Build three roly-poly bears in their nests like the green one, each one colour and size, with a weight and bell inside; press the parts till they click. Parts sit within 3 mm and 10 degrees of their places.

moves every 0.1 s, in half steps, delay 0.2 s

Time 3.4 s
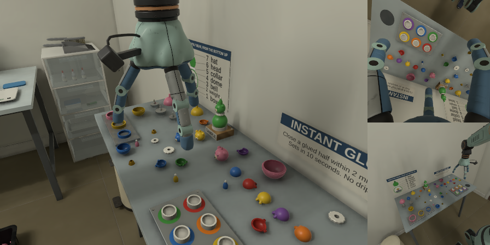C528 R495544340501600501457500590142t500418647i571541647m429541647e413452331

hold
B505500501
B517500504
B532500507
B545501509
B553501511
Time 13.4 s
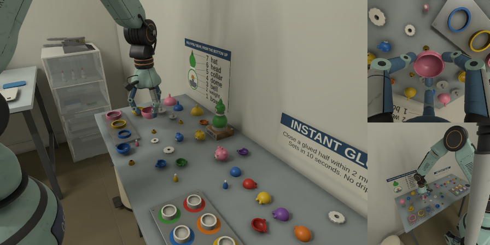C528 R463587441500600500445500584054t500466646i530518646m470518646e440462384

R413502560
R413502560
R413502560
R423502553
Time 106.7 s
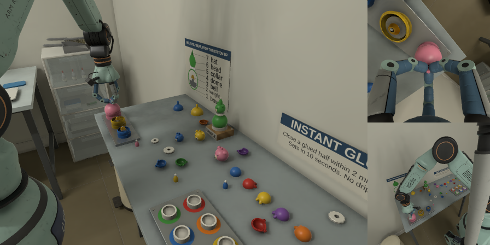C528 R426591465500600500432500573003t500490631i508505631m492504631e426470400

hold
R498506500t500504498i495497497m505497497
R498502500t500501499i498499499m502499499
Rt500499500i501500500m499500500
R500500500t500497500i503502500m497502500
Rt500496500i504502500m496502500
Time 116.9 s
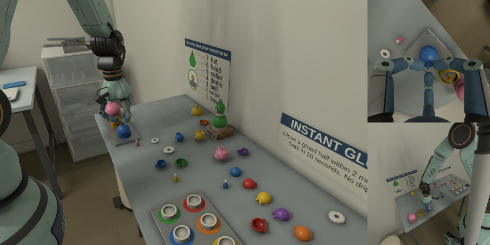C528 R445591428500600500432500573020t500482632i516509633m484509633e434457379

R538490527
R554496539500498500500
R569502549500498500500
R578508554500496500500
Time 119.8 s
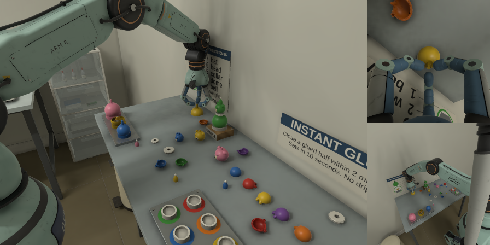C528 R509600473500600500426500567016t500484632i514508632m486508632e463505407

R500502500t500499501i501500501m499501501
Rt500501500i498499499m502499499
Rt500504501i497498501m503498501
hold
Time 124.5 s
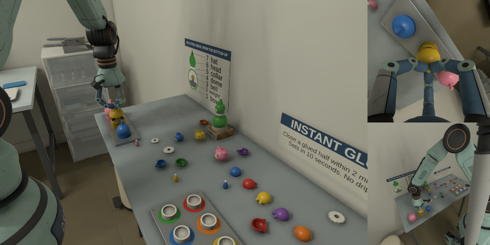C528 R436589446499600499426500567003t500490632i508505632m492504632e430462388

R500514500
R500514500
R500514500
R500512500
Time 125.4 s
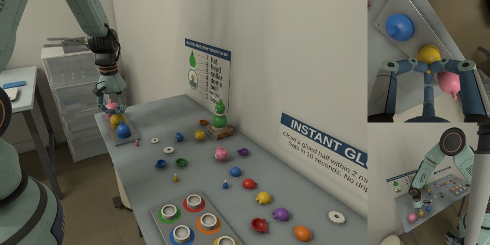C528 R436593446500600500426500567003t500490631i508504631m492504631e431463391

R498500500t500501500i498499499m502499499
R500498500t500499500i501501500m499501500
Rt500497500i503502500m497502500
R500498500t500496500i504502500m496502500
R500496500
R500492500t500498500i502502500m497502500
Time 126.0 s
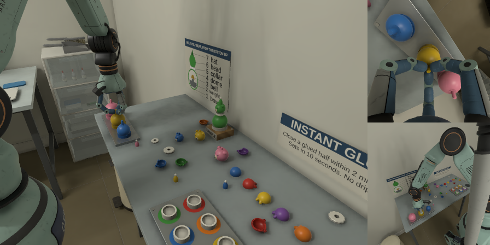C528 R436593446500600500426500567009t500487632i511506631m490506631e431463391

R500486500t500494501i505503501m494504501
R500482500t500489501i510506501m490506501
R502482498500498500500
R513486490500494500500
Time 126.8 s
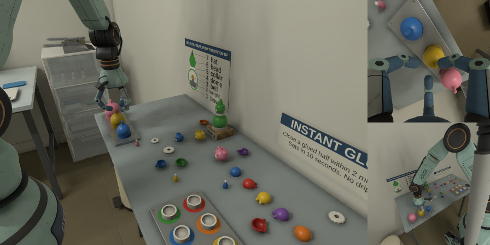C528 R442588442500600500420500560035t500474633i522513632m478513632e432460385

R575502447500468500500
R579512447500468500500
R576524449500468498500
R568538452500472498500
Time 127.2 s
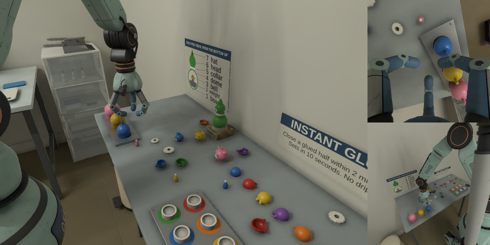C528 R458589431499600500408499540035t500474633i523513632m478513632e438459379

R557548460500476498500
R541552472500482498500
R526550482500490500500
R513538492500496500500
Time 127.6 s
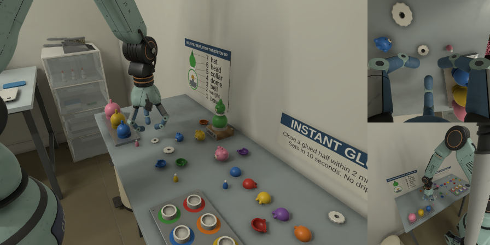C528 R472600422500600500402500522035t500474633i523513632m478513632e447463381

R502524498
R498512500
hold
hold
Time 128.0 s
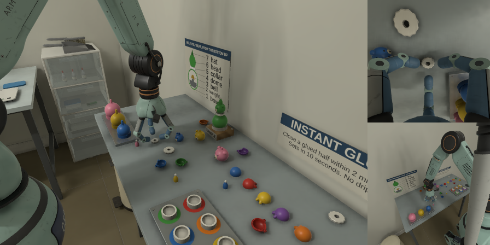C528 R473605421500600500402500521035t500474633i523513632m478513632e450467384

hold
R502504498
R506508497
R504512499
R502514500t500502500
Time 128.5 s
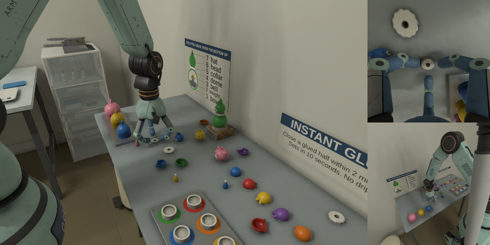C528 R473606421500600500402500521035t500474633i523513632m478513632e450468384

R500514500t500504499i497498499m503498499
R500512500t500502500i498499500m502499500
Rt500502499i498499499m502499499
Rt500503499i496498498m504498498
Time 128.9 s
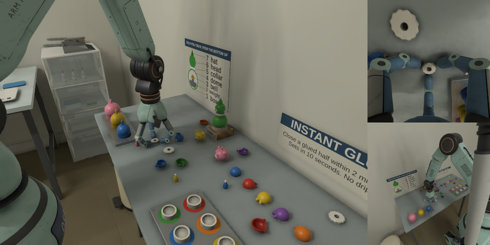C528 R473609421500600500402500521031t500477632i521512632m480512632e452469385

R500504500t500505498i494496497m506496497
R500502500i494497497m506497497
Rt500503499i495498498m504497498
Rt500503500i496498499m504498499
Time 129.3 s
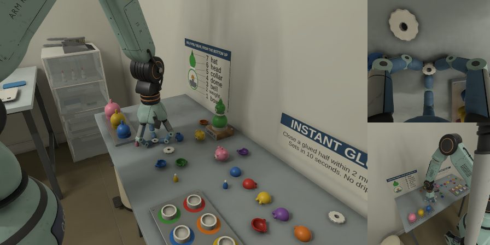C528 R473609421500600500402500521022t500481630i517509630m484509630e452470386

hold
Rt500503499
Rm505498498
hold
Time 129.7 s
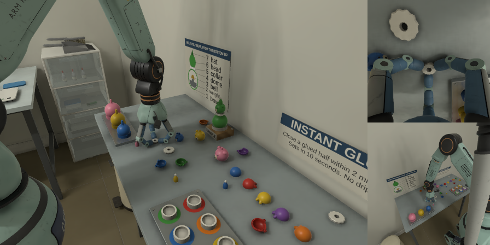C528 R473609421500600500402500521021t500482631i516509631m484509631e452470385

Rt500503499i496497498
R500500500
R500492500
R500482500
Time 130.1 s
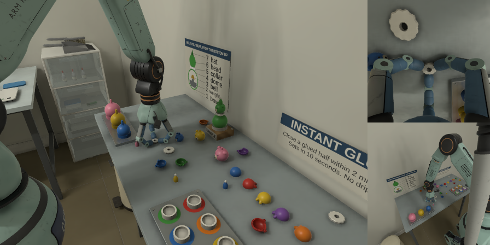C528 R473609421500600500402500521021t500482631i517509631m485509631e452469385

R496468501
R490456501498502500500
R475444508498506500500
R456442514500512500500
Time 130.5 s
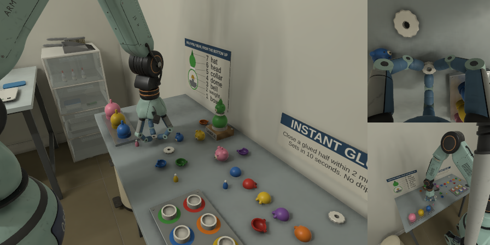C528 R472601421500600500403500522021t500482631i517509631m485509631e449465382

R432448519500518500500
R414458524500522500500
R415474526500524500500i495499497m503497498
R426488520500522500500
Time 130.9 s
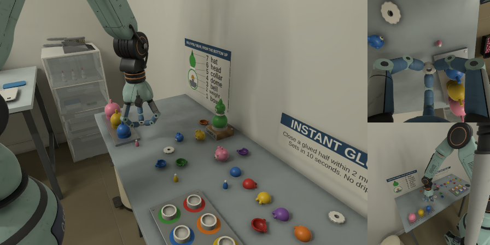C528 R458591425501600500406500534021t500482631i517509631m485509631e438458377

R448498515500514500500
R467502511500508502500
R484502504
hold
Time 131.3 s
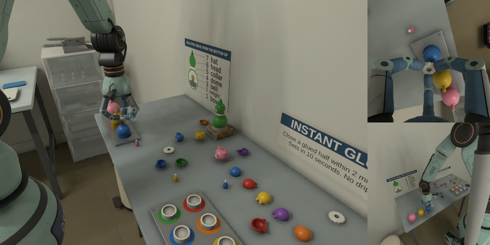C528 R446589429501600500411501545021t500482631i516510630m484508631e433457378

hold
hold
R500502500
R500504502
R500506502t500503498i497497498m505499497
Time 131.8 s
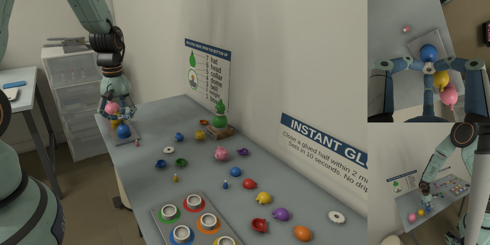C528 R446589429500600500411500545021t500482631i516510630m484508631e433457378

R500506500
R500508500
R500508500
R500508500
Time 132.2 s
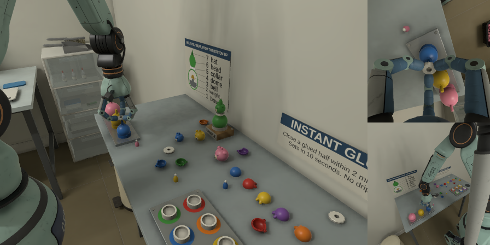C528 R446591429500600500411500545021t500482631i517509630m485509630e434457380

R500510500
R500510500
R500510500
R500508500i495499498m503497498
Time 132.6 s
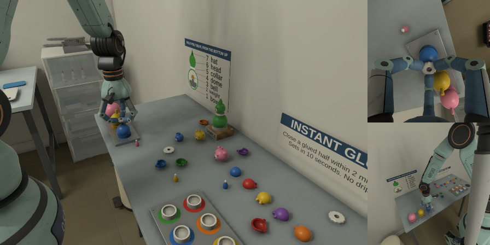C528 R446593429500600500411500545021t500482631i517509631m485509630e434458381

R500508500
R500508500
R500508500
hold
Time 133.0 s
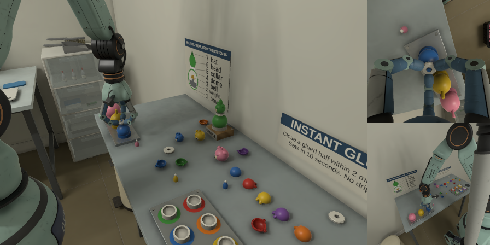C528 R446595429500600500411500545021t500482631i516510631m484509631e435459382

R500504500
hold
hold
hold
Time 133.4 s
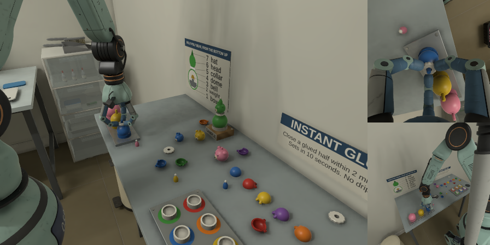C528 R446596429500600500411500545021t500482631i516510631m484509631e435460383

R500500500t500501499i498499499m502499499
Rt500500499i499500500m501500500
R500498500t500498500i502501500m498501500
Rt500497500i503502500m497501500
R500498500i502501500
R500496500m499501500
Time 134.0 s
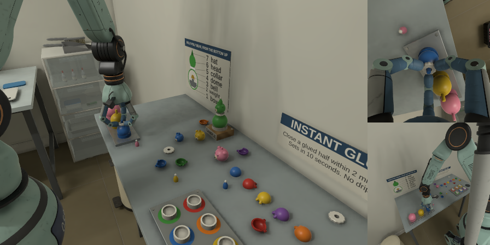C528 R446595429500600500411500545025t500480631i518511631m482510631e435460383

R500490500t500498501i501500501m499501501
R500486500t500494501i505503501m495504501
R500482500t500494501i505503501
R502480500m496503501
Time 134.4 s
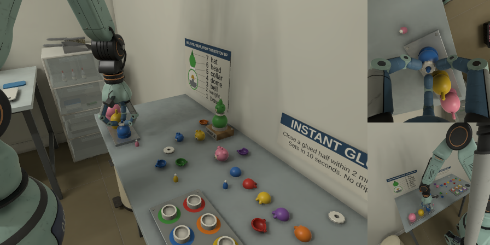C528 R446594429500600500411500545028t500477631i519511631m481511631e435459381

R509484495t500498501i502501501
R520490487
R539496474
R557498462m499500500
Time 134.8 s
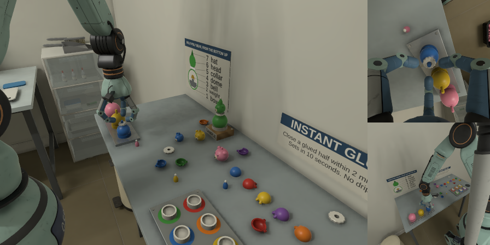C528 R447590428500600500411500545039t500472632i524514632m476514632e434457378

R572500454
R582500448
R585502446
R585504444
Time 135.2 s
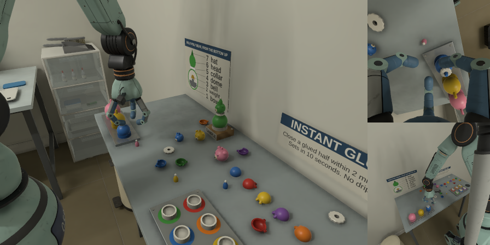C528 R460590419500600500411500545040t500472633i524514633m475514632e439456373

R585506444
R587504444
R585504446
R585504446
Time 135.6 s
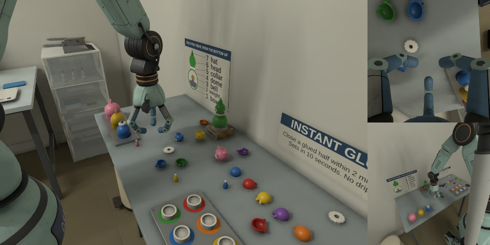C528 R480591407500600500411500545040t500472633i524514633m475514632e446458369

R585506446
R585504444
R583504444
R583504446
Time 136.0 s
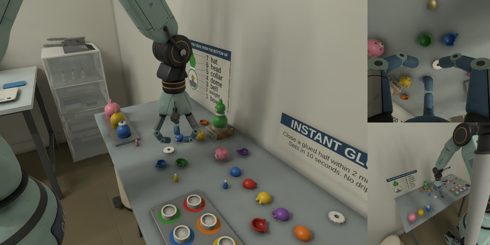C528 R499592395500600500411500545040t500472633i524514633m475514632e455461365

R585506446
R587504446
R587504446
R585504446
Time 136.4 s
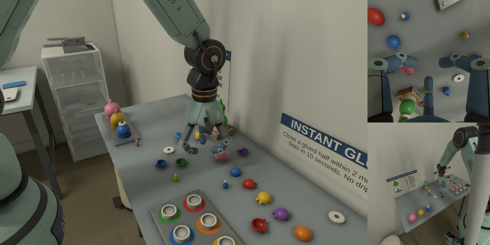C528 R520593381500600500411500545040t500472633i524514633m475514632e464466361

R583506444500502500500
R585506444
R585504446
R585504446
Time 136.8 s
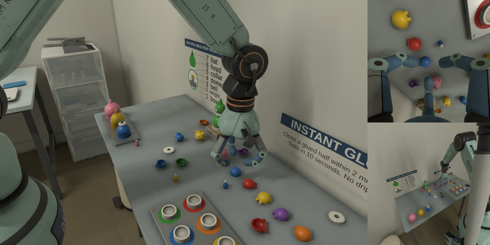C528 R539594369499600500411499546040t500472633i524514633m475514632e475475356

R585504444
R587506444
R585506446
R583508446
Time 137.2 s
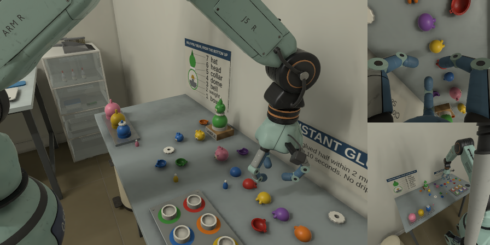C528 R558595357499600500411499546040t500472633i524514633m475514632e485486350

R580516449
R572524454
R558532464
R539534474
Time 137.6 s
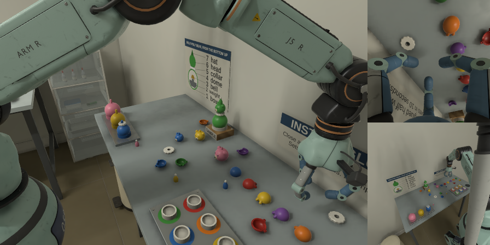C528 R575598346499600500411499546040t500472633i524514633m475514632e495504344

R521526489
R508518497
hold
R500502500
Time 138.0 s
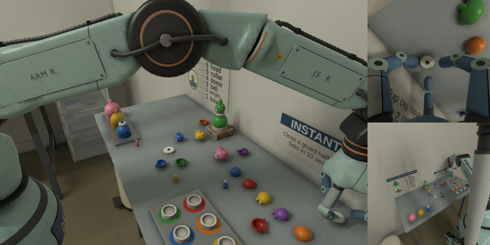C528 R581604343500600500411500546040t500472633i524514633m475514632e499514342

hold
hold
R502504500
R504508499
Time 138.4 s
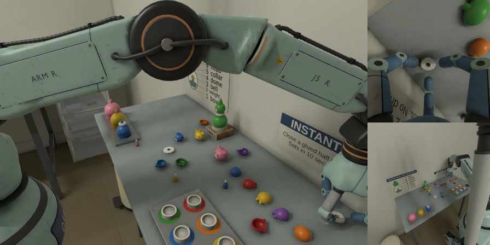C528 R581605343500600500411500546040t500472633i524514633m475514632e499514342

R502514500
R500518500t500501500
R500516500t500503499i497498498m503498499
R500512500t500502500i498499500m502499500
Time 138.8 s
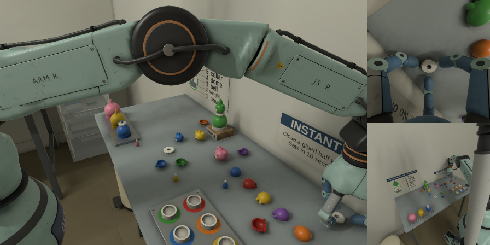C528 R581607343500600500411500546040t500472633i524514633m475514632e499516342

Rt500502499i497498499m503499499
Rt500499501i501500501m500501501
Rt500501499i498499499m502499499
Rt500503499i495497498m505497498
Rt500505498i493496497m507496497
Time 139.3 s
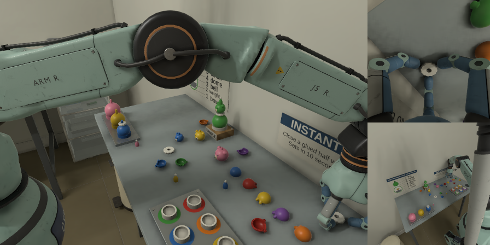C528 R581609343500600500411500546035t500474632i522513632m478513632e499517342

Rt500505499
Rt500504499i496497498m505497498
Rt500504499i496497498
hold
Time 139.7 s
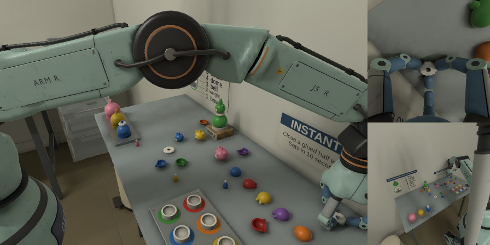C528 R581609343500600500411500546025t500478631i517510630m482510630e499517342

hold
R500494502i495498498
R500488502
R500476500
R496466503
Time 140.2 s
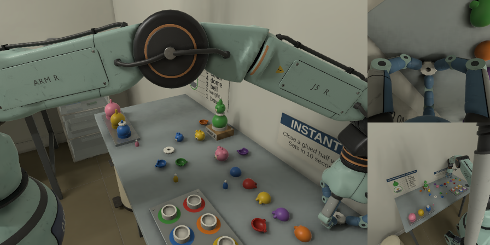C528 R581608343500600500411500546025t500478631i517510630m482510630e499516342

R485460510
R471460522
R450466535
R432472548
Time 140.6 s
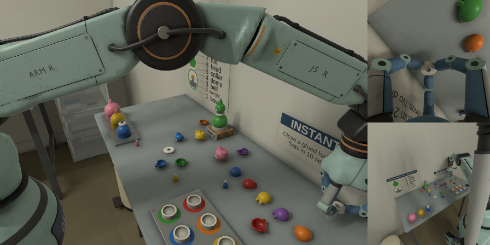C528 R578600345500600500411500546025t500478631i517510630m482510630e496507343

R421480557
R415488560
R414494562
R414494562
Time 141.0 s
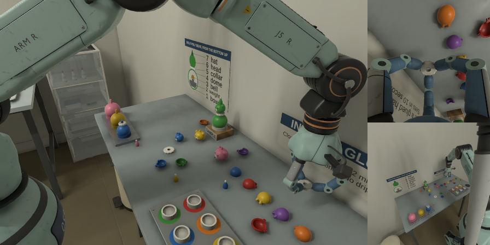C528 R559595358501600500411501546025t500478631i517510630m482510630e486488350

R414494562
R414494562
R414494562
R415494560
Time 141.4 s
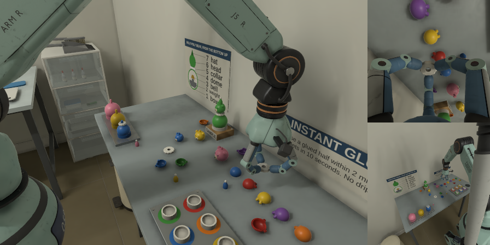C528 R540594372501600500411501546025t500478631i517510630m482510630e476476357

R415494560
R415492560
R416492562t500504498i497497499
R416494562
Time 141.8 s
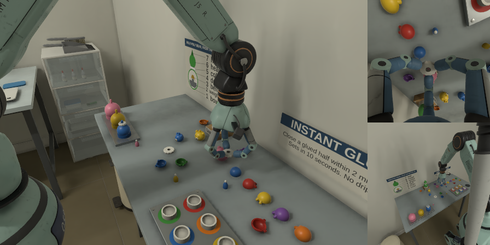C528 R521592385501600500411501546025t500478631i517510631m482510630e466468362

R413494560
R413494560
R414494562
R416494562500500500500i495498497
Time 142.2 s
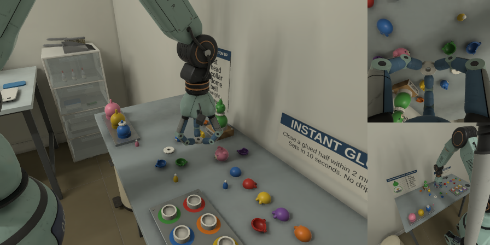C528 R504591397500600500411500546025t500478631i517510631m482510630e456462367

R415494560
R416494562
R414494562
R414494562
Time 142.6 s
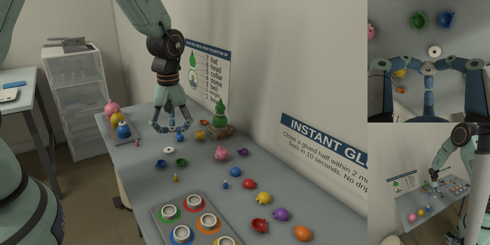C528 R483589413501600500411501546025t500479631i517510631m482510631e447459371

R415494560
R416494562
R414494562
R414494562
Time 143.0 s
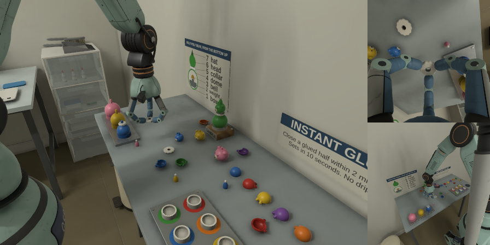C528 R466588424501600500411501546025t500479631i517510631m482510631e440458376

R416494562
R417496560
R425500555
R436504547
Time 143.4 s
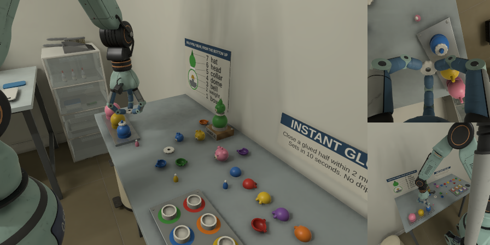C528 R445587439501600500411501546025t500479631i517510631m482510631e433459382

R456504532
R472504520
R487502510
hold
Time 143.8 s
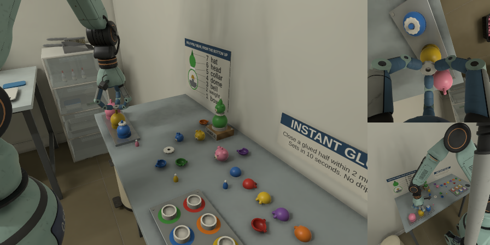C528 R436588446500600500411500546025t500479631i517510631m482510631e430461387

R500500500
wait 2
R502504500
R502508500
R500510500
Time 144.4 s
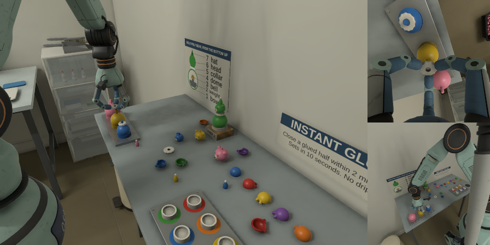C528 R436588446500600500411500546025t500479631i517510631m482510631e430461388

R500508500
R500508500
R500510500
R500510500
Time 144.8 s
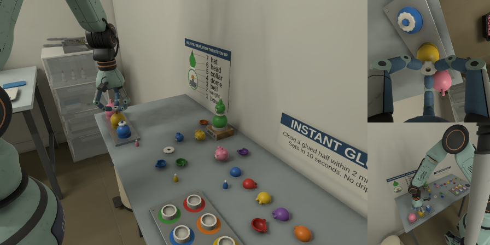C528 R436590446500600500411500546025t500479631i517510631m482510631e430462389

R500508500
R500508500
R500510500
R500508500
